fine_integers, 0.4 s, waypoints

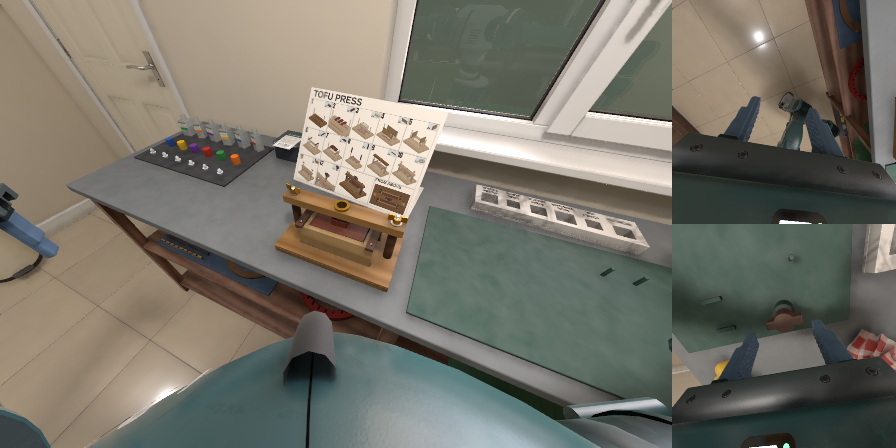R 247 -770 114, 1 0 -100, 88 -48 1, 70. L 328 429 218, -1 -1 -100, 42 -91 0, 60. Base. Camera 109 -6 477, 69 -6 -72, -8 -100 0
24692,-76976,11444,26995,16048,136,7023,32832,42919,21806,30610,6816,-104,5957,0,0,0

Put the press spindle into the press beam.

24756,-76978,7329,26930,16172,121,7023,32834,42908,21807,30612,6816,-104,5957,-12,-17,0
